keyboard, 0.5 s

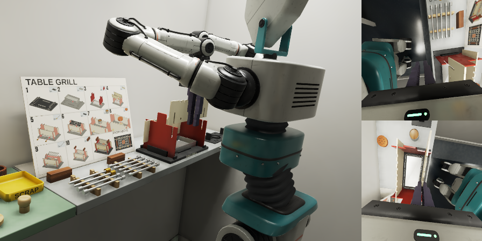R 65 177 1158, 0 100 1, 83 0 -56, 4. L 69 214 984, -1 100 0, -83 0 56, 13. Base. Camera 397, 2 21 98, 99 -12 0

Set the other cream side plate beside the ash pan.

R> d2 f10 s1 x4
